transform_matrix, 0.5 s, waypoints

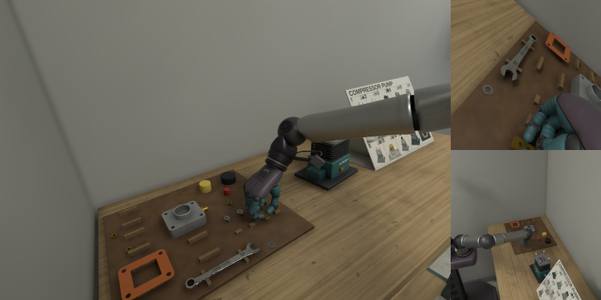R 549 -4 16, 0 0 -100, -3 100 0, 2, tips 18 33 107, 18 57 108, 6 43 74, -10 40 66, -21 39 60. Base. Camera 177 278 417, 82 -41 -40, -48 -87 -9
matrix: -0.999 -0.033 -0.002 0.549 -0.033 0.999 0.000 -0.004 0.002 0.000 -1.000 0.016; gripper: 0.002; thumb: 0.018 0.033 0.107; index: 0.018 0.057 0.108; middle: 0.006 0.043 0.074; ring: -0.010 0.040 0.066; little: -0.021 0.039 0.060
base: 0.000 0.000 0.000

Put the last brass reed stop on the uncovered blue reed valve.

matrix: -0.999 -0.033 -0.003 0.549 -0.033 0.999 0.000 -0.004 0.003 0.000 -1.000 0.024; gripper: 0.000; thumb: 0.018 0.036 0.104; index: 0.019 0.052 0.106; middle: 0.006 0.043 0.068; ring: -0.010 0.040 0.061; little: -0.020 0.040 0.055
